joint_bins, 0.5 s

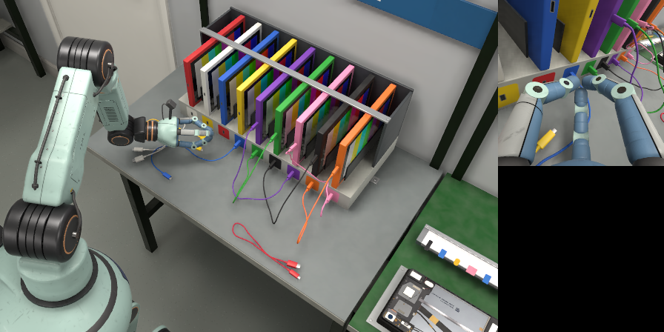R joints -30 54 109 -102 80 -90, 525 55 94, 68 -71 -19, -73 -66 -19, 5, tips 0 -10 146, 9 5 147, -10 6 146. Torso joints 281. Base. Camera -179 -655 1205, 48 38 -79, 61 -79 -1

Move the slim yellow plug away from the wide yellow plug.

122 131 103 168 125 163 10 128 128 128 128 128 128 128 128 128 128 128 128 128
